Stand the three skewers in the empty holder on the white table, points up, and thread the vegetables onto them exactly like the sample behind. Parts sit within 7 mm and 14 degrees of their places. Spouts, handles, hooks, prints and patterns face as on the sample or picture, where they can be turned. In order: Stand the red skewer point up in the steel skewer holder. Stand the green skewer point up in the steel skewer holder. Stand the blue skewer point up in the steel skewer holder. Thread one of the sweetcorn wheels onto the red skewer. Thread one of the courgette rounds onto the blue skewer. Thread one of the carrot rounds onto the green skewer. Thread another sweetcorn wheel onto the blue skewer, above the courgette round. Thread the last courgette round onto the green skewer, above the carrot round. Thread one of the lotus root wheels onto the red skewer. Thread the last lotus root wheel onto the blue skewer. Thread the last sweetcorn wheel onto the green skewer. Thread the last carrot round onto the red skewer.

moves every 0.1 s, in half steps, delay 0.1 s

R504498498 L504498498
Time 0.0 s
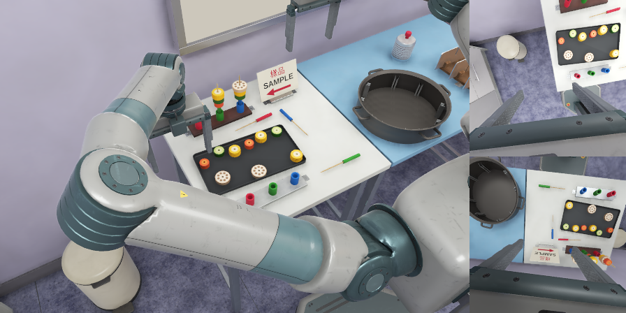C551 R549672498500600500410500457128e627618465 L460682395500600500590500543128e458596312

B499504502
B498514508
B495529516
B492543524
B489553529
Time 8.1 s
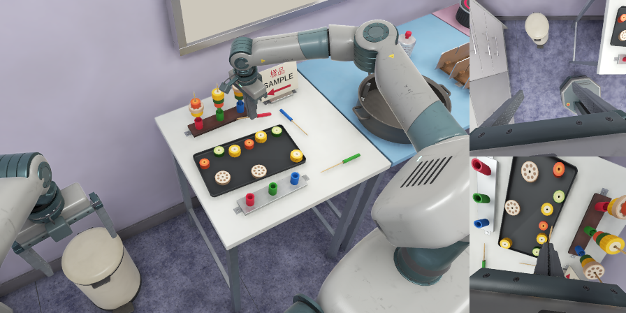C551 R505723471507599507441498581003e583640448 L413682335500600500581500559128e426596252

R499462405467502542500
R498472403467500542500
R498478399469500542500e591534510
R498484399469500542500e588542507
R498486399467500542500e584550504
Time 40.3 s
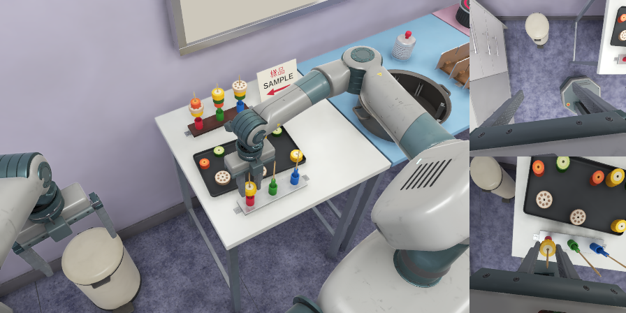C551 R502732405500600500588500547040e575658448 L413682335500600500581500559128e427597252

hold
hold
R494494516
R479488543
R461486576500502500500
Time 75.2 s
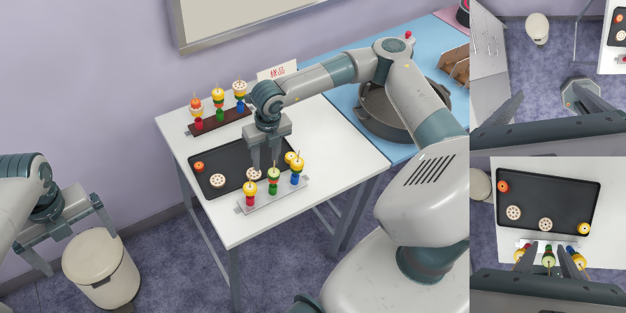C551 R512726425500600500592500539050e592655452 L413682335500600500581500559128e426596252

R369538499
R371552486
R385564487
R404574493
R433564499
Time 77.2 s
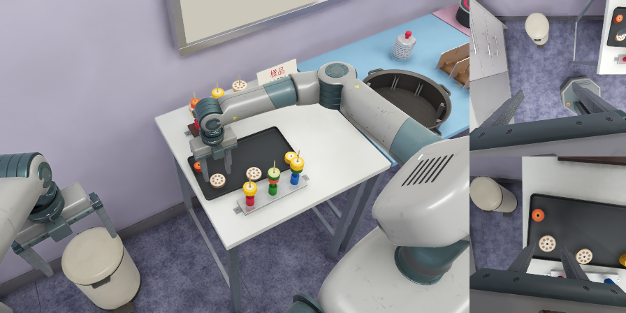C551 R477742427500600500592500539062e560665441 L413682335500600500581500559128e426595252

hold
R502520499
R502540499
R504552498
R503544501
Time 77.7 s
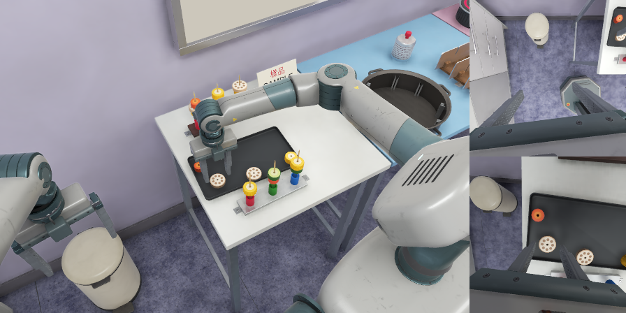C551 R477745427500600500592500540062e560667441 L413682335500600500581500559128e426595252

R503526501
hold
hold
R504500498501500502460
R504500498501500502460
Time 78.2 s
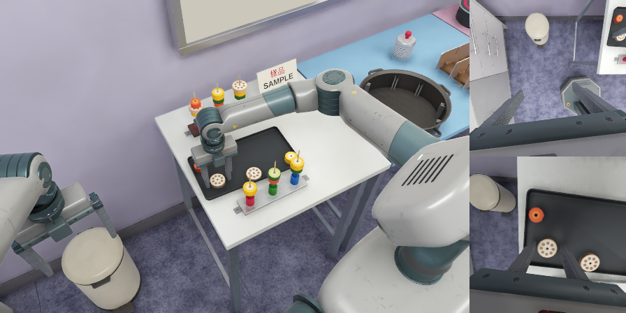C551 R477751427500600500592500539062e560670440 L413682335500600500581500559128e426595252

R503498501500500500460
R503498501500500500490
R503492501500500500490
R502462499500500500490
R504422498
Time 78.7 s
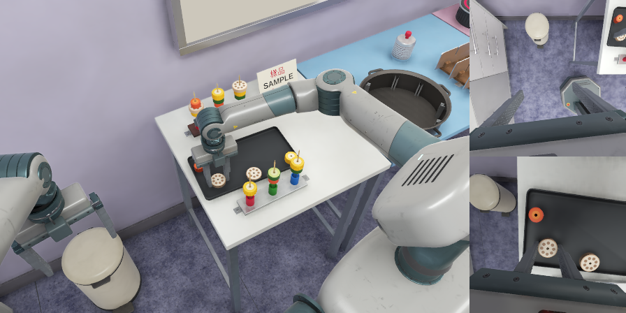C551 R477751427500600500592500540048e560670440 L413682335500600500581500559128e426595252

R508388494
R514370489
R525366479
R535368472
R552380460
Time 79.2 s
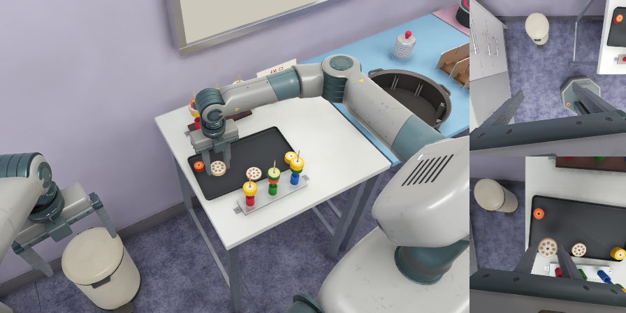C551 R478730425500600500592500539048e562659442 L413682335500600500581500559128e426595252

R566392448
R582416434
R592436425e550460516
R594464424e546470513
R584480431e536482510
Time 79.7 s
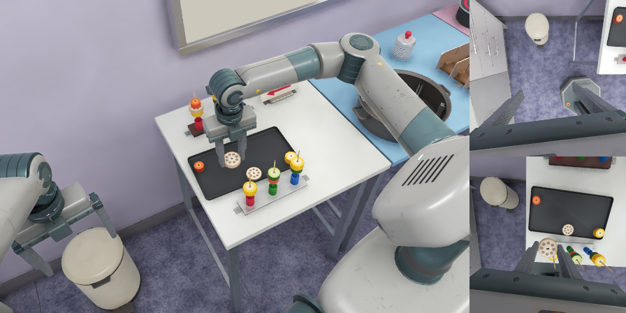C551 R491709414499600501592500539048e571646446 L413682335500600500581500559128e426595252

R558494454
R530498475
R512500492
hold
hold
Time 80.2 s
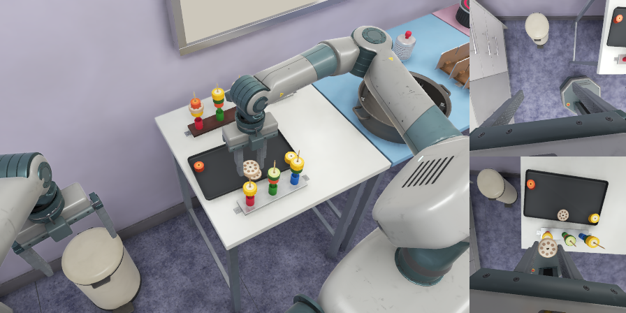C551 R502707405500600500592500539048e576644447 L413682335500600500581500559128e426596252

hold
hold
R501510497
R499524498
R499542498
R500554500
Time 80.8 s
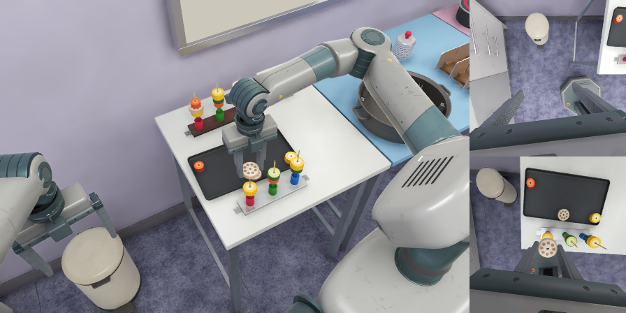C551 R502709405500600500592500539048e576645447 L413682335500600500581500559128e426596252

R502572499
R504596500
R505600502
R504590503
R505570502
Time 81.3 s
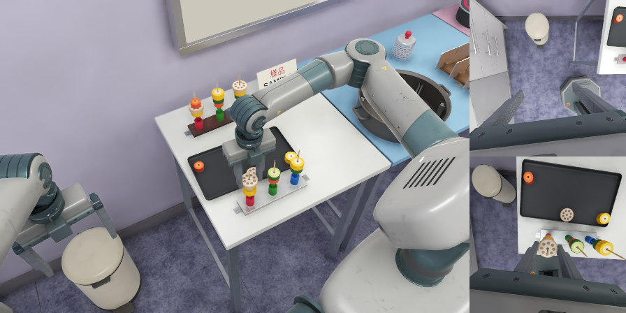C551 R502722405500600500592500540048e575653447 L413682335500600500581500559128e426596253

R504550500
R504522498
R504506500
R504504500
hold
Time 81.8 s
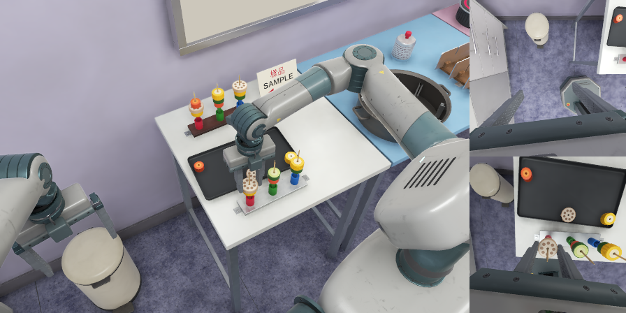C551 R502727405500600500592500540048e575657448 L413682335500600500581500559128e426596253

hold
hold
hold
hold
R504504500500500500513
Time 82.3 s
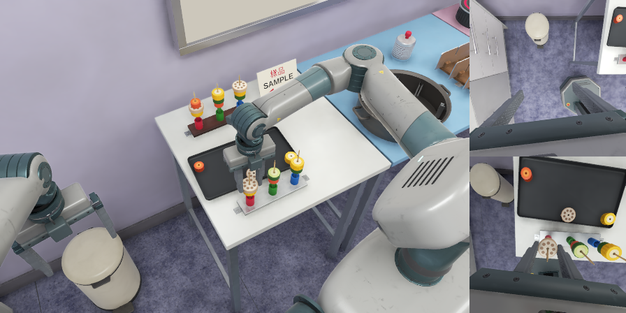C551 R502727405500600500592500540048e575657448 L413682335500600500581500559128e426596252

hold
hold
R502498499
R496494515
R486488544
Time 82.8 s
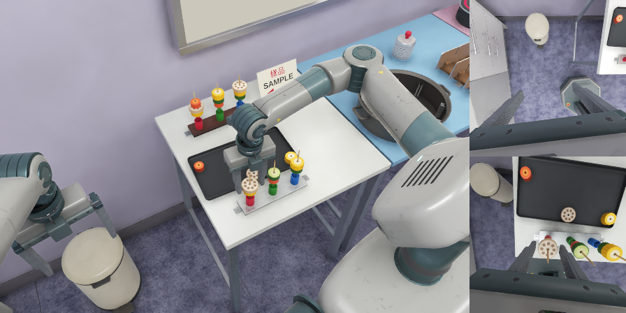C551 R502728405500600500592500540061e576657448 L413682335500600500581500559128e426596252

R488492577
R503506598
R523528602e553514514
R535552596e558524514
R536566580
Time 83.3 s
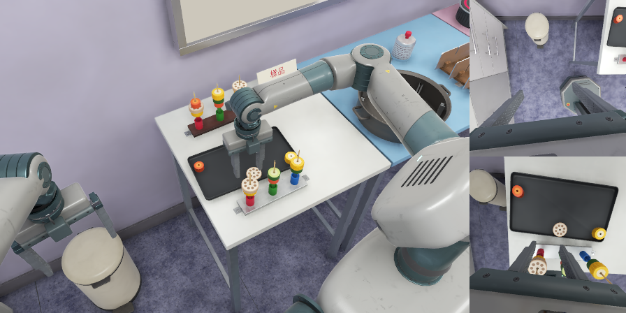C551 R502729422500600500592500540061e581658449 L413682335500600500581500559128e426596252

R529576561
R519562540
R510538522
hold
R503502501
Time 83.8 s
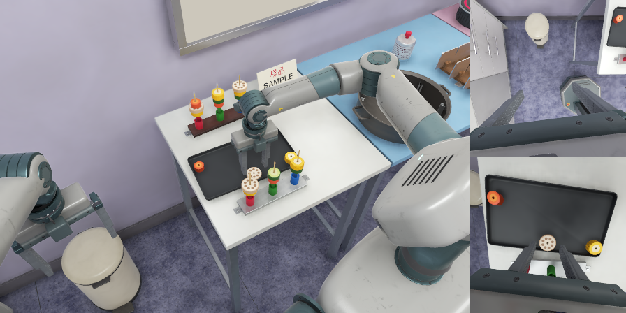C551 R506742433500600500592500540061e589664451 L413682335500600500581500559128e426596252

hold
hold
R499520498
R499540498
R499552498
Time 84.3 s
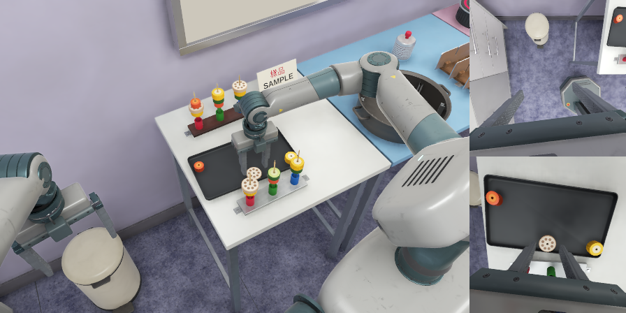C551 R506744432500600500592500540061e589665451 L413682335500600500581500559128e426596252

R502544499
R502528499
hold
hold
R502498499500500500460
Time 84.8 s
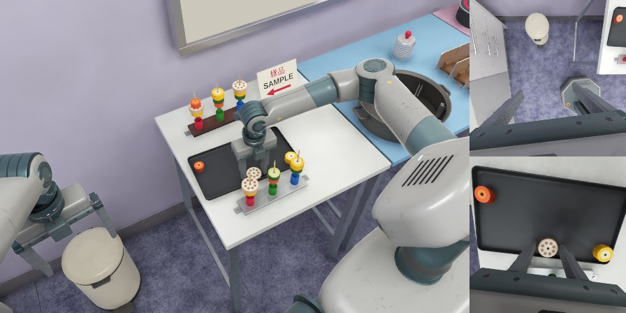C551 R506751432500600500592500539061e588670450 L413682335500600500581500559128e426596252

R503498501500500500460
R503498501500500500460
R503498501500500500490
R504492498500500500490
R504460498500502500490
R504424498
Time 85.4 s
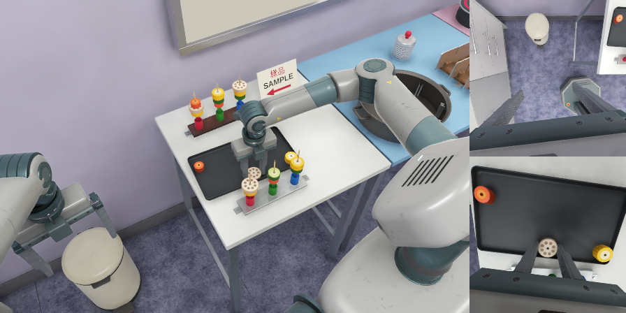C551 R506751433500600500592500540048e588670450 L413682335500600500581500559128e426596252

R510388497500508500500
R518372496500512500500e517426507
R530366492500518500500
R543370488500520500500
R561380484499520498500
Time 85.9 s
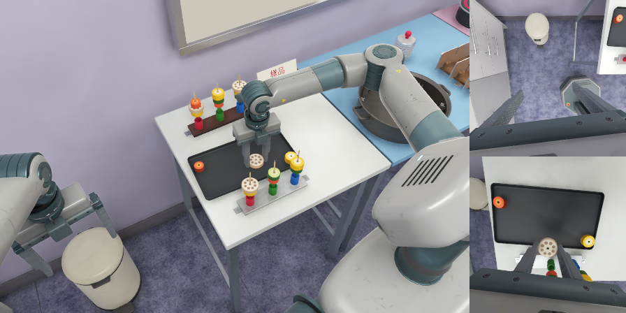C551 R508730432500600501594500534048e591658451 L413682335500600500581500559128e426596252

R582392481499520498500
R601414476497520499500
R615436471497520499500
R617462471497516499500
R605482474499512498500
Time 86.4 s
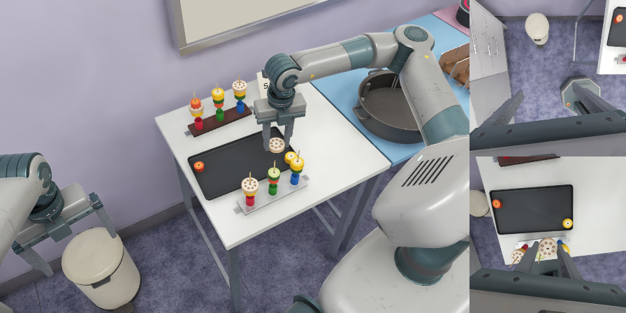C551 R522710428499600501598501521048e606647452 L413682335500600500581500559128e426596252

R573494481499508498500
hold
hold
hold
hold
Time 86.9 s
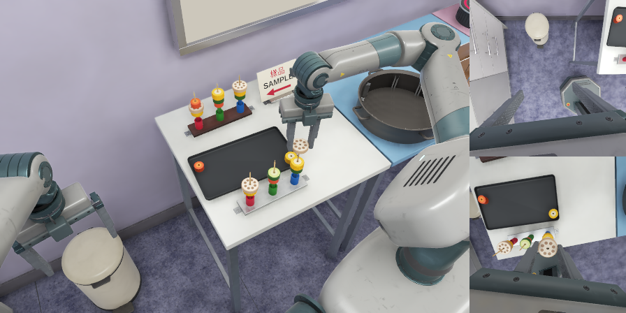C551 R538707424500600500599500514048e618646452 L413682335500600500581500559128e426596252

hold
R504510498
R503520496
R504534498e498514501
R502542499
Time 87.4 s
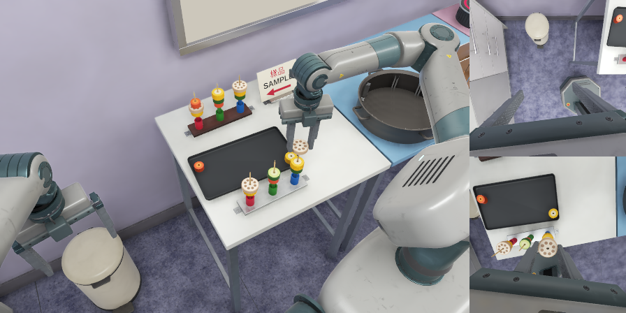C551 R538708424500600500599500514048e618647452 L413682335500600500581500559128e426596252

R502556499
R502576499
R503582501
R503574501
R502556499
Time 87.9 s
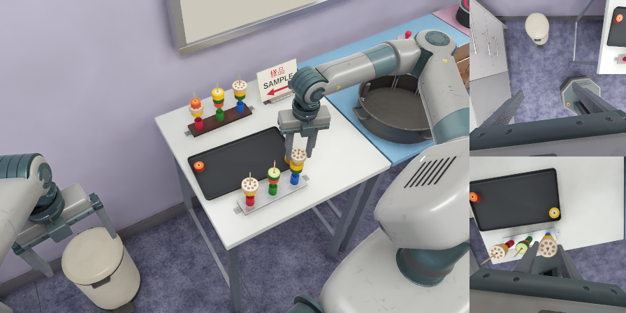C551 R538718424500600500599500514048e618652452 L413682335500600500581500559128e426596253

R504538498
R504516498
R504506500
R504504500
hold
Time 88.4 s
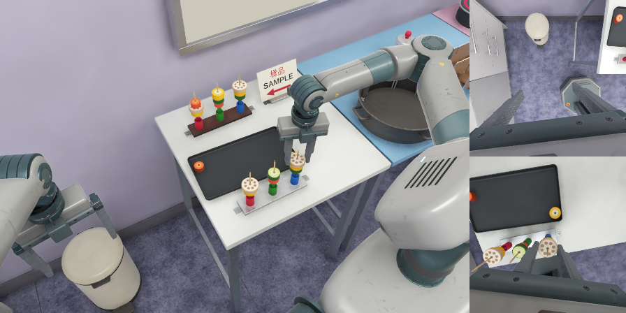C551 R537723424500600501599500514048e618654452 L413682334500600500581500559128e426596253

hold
hold
hold
hold
R504504498499500498514
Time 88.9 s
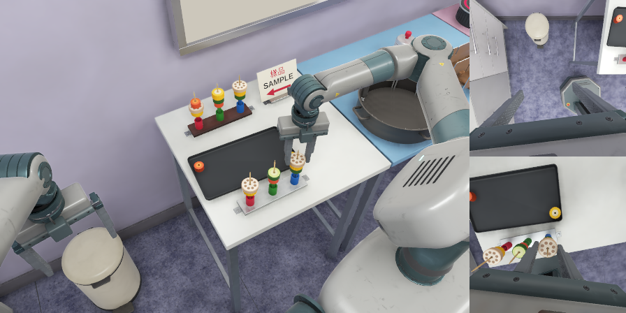C551 R537723424499600500599501514048e618655452 L413682335500600500581500559128e426596252

hold
hold
hold
R499494516
R496488546
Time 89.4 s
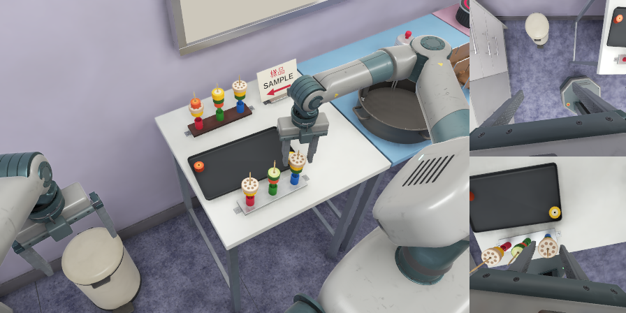C551 R538724424500600500599500514062e618655452 L413682335500600500581500559128e426596252

R495496578501496502500e514494498
R499516596501486502500
R505548593500474500492
R508574581500466500500
R507590561500466500500
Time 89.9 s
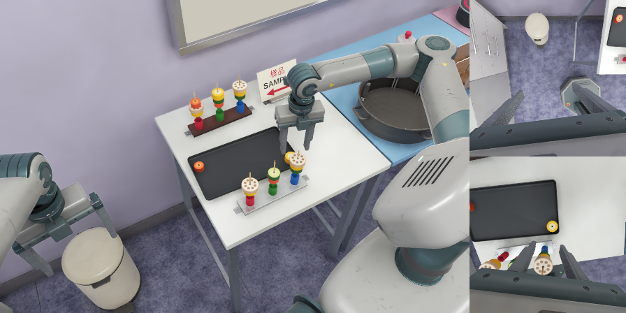C551 R537725439500600500598500520060e621655452 L413682335500600500581500559128e426596252

R506590544503470501500
R504572527503478501500
R502542514
hold
hold
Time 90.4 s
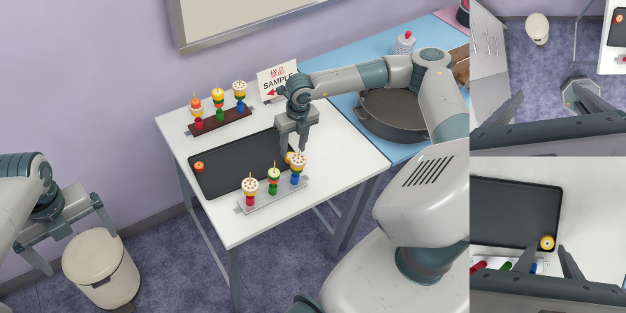C551 R538742448501600500592500539054e622664452 L413682335500600500581500559128e426596252

hold
hold
hold
hold
R501516497500500500495
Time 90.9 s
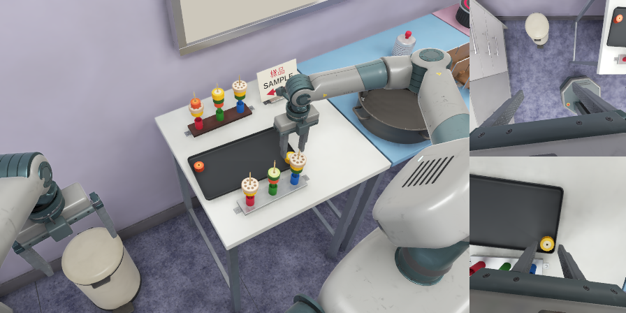C551 R538742448500600500592500539054e622664452 L413682335500600500581500559128e426596252

R499530498
R499534498
R496526497
R486512494
R473504486501500502500
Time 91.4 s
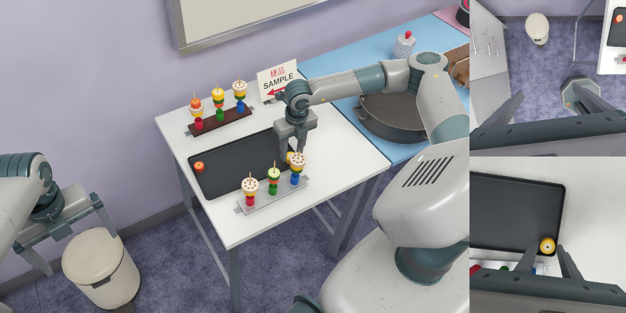C551 R537747448500600500592500539049e621667452 L413682335500600500581500559128e426596252

R471500485e466496503
R479500488e477496502
R493510495
R502518499
R506518499
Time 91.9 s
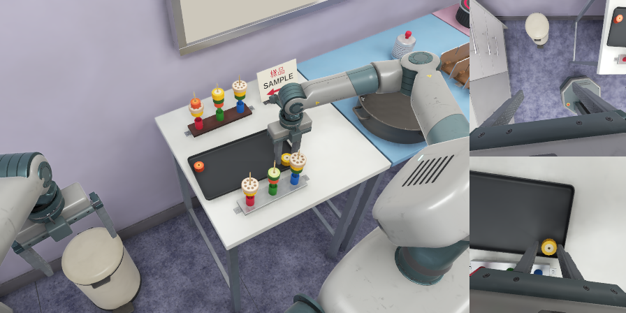C551 R533748446500600500592500539049e617667452 L413682335500600500581500559128e426596252

hold
hold
hold
R502498499500500500460
R502498499500500500460
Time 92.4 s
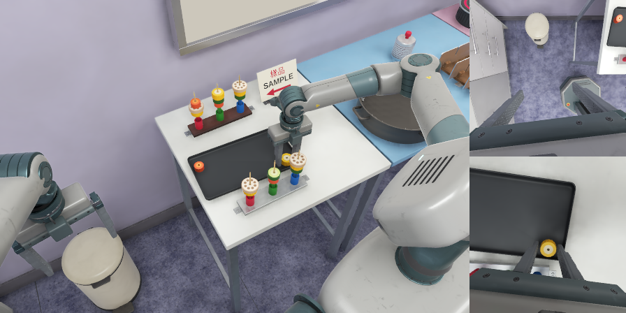C551 R533751446500600500592500539049e617668452 L413682335500600500581500559128e426596252

R502498499500500500460
hold
R502492499
R502460499
R501422497
R498388492
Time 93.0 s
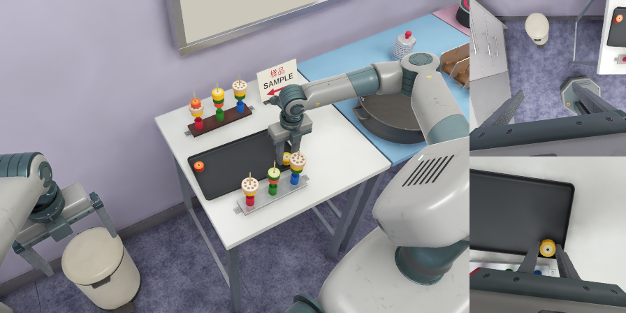C551 R533748446500600500592500539041e617667452 L413682335500600500581500559128e426596252

R495370485
R489366472
R485368459e474430501
R477380438
R468392420
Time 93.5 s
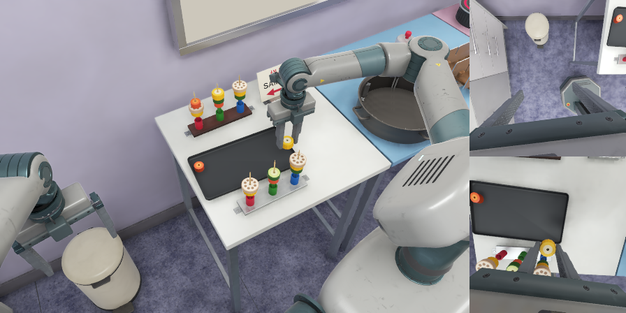C551 R531722441499600501592500539041e616655452 L413682335500600500581500559128e426596252

R461416401
R456438390
R456464390
R461480401
R476492432
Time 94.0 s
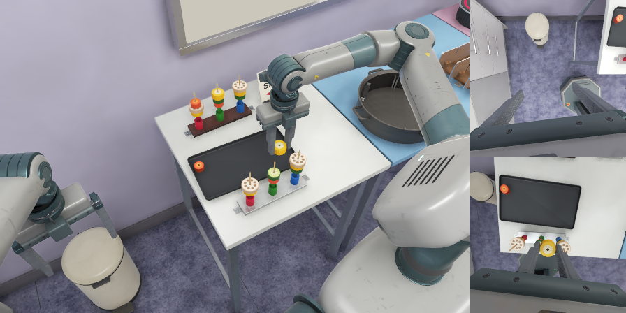C551 R522707421500600501592500539041e603645452 L413682335500600500581500559128e426596252

R488496466
hold
hold
hold
hold
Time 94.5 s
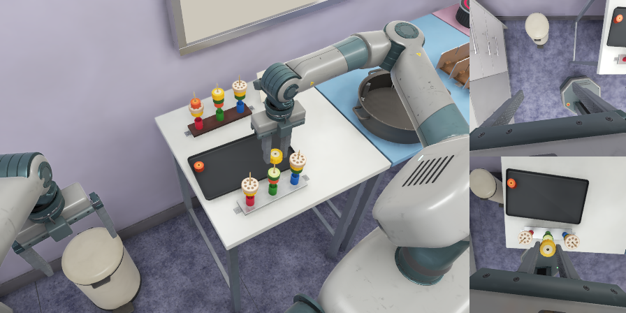C551 R520706415500600500592500539041e596644451 L413682335500600500581500559128e426596252

R502512499
R502524499
R504542498e499524503
R502554499e499526503
R504574498
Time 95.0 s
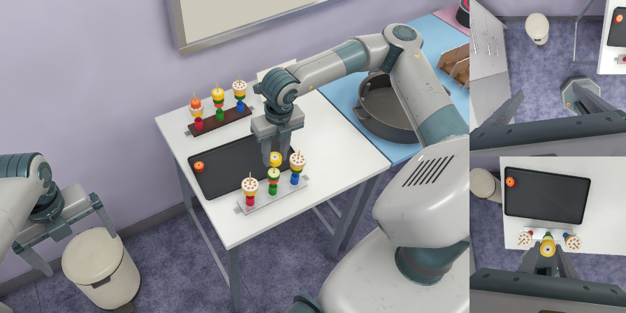C551 R519710415500600500592500539041e596646451 L413682335500600500581500559128e426596252

R504596500
R505596502
R504580503
R505560502
R504544500
